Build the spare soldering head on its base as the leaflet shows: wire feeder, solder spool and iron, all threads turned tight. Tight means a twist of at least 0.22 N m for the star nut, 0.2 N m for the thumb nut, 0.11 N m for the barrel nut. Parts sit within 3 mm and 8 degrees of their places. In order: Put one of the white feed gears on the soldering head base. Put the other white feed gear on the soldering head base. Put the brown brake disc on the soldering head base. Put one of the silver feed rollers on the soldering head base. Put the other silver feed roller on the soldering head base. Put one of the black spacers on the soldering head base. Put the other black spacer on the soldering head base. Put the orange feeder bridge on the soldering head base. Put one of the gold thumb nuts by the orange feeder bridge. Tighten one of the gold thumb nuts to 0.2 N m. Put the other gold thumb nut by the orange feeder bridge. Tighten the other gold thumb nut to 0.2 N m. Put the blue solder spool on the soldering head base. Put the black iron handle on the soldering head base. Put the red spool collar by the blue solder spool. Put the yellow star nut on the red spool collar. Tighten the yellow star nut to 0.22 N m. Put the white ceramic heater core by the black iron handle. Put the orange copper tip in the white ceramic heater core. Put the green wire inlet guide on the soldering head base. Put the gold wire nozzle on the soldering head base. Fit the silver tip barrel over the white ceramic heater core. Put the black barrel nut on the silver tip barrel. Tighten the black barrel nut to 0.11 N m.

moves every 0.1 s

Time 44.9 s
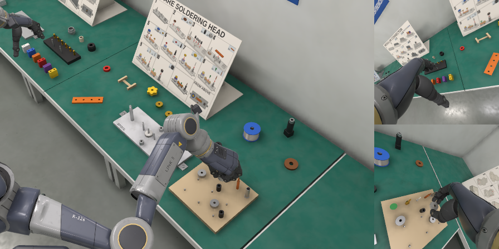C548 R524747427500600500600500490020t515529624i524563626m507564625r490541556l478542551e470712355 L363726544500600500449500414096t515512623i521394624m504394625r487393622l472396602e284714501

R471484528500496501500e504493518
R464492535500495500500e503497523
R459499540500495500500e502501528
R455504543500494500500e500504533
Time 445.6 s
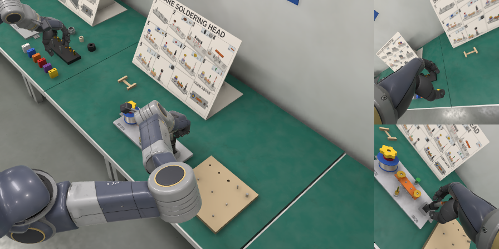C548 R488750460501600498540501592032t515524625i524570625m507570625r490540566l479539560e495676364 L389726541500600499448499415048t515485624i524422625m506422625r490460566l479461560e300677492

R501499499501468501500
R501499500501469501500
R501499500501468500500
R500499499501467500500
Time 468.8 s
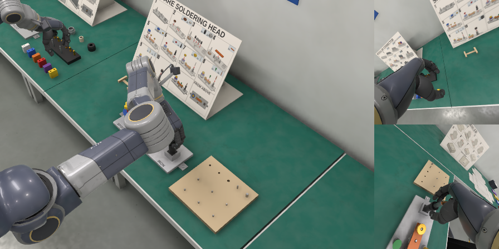C548 R488750460500600500567500426031t515524624i524570626m506570625r490539564l479539558e479678407 L389726541500600499448499415048t515485624i524422625m506422625r490460566l479461560e300677492

R500500499501461500500r500500502e510484480
R499499498501452500500l500500502
R500499498500450500500r500501501e514482468
R500499499500449500500
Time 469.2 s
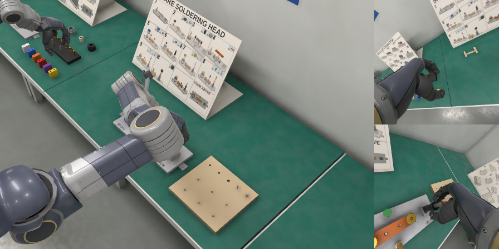C548 R488750460500600500600500490031t515524624i524570626m506570625r490540566l478539560e485671396 L389726541500600499448499415048t515485624i524422625m506422625r490460566l479461560e300677492

R500500499500449500500e513487460
R500500499500450500500
R500499498500451501500
R499499498501453501500e514511453
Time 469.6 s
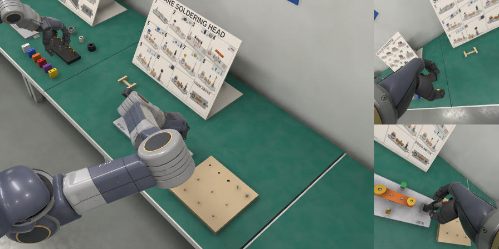C548 R488750460500600498578501563031t515524624i524570626m506570625r490540566l478539560e491668377 L389726541500600499448499415048t515485624i524422625m506422625r490460566l479461560e300677492

R500500499501456501500
R501499499501461501500
R501499499501466501500
R501499500501469500500
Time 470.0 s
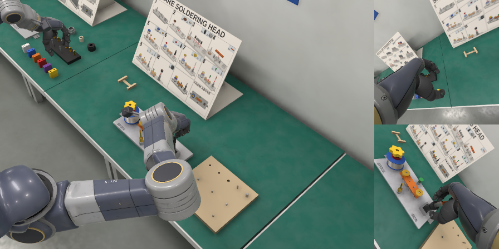C548 R488750460500600499530501595031t515524624i524570626m506570625r490540566l478539560e494672363 L389726541500600499448499415048t515485624i524422625m506422625r490460566l479461560e300677492

R501499500501470500500
R501499500501469500500e506537488
R500500499501469500500e505550492
R500500498500468500500
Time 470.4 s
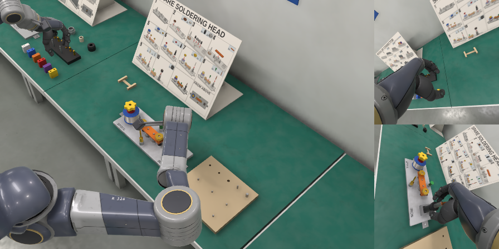C548 R488750460500600500484500599031t515524624i524570626m506570625r490540566l478539560e496688357 L389726540500600499448500415048t515485624i524422625m506422625r490460566l479461560e300678492

R501500498499464500500
R500500499500459500500
R499500499500454500500e498515536
R499500499500451499500
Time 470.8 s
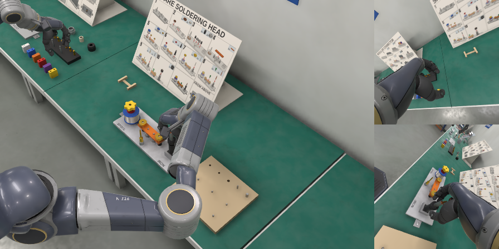C548 R488750460500600500427500569031t515524624i524570626m506570625r490540566l478539560e496700367 L389726541500600499448499415048t515485624i524422625m506422625r490460566l479461560e300677492

R499500500501449499500e492499552
R499500500500449500500
R500498499500463500500
R500499499499484499500
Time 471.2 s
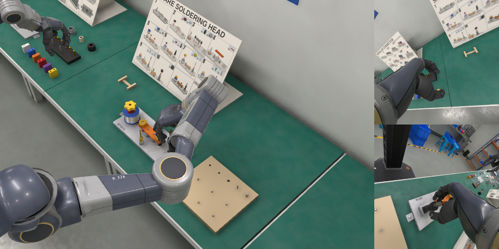C548 R488750460499600501401499513031t515524624i524570626m506570625r490540566l478539560e492699387 L389726541500600499448499415048t515485624i524422625m506422625r490460566l479461560e300677492

R500499498
R500499498500500499500
Ri500498499
R500500499t500504500i500494499m500495500
